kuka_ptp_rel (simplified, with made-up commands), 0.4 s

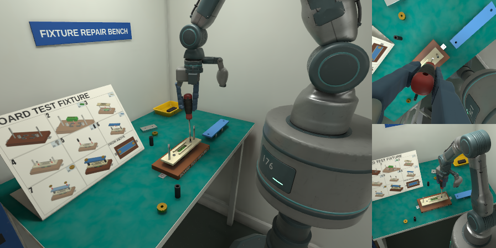R joints 44 21 128 0 31 -112, 328 -288 200, 1 -1 -100, -93 38 -1, 30. Torso joints 258. Base. Camera 589 408 483, -29 -85 -43, -95 32 0

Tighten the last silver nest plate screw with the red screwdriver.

PTP_REL {A1 -0.52, A2 -0.09, A3 0.20, A4 0.31, A5 -0.24, A6 47.08}
GRIP(21.3)
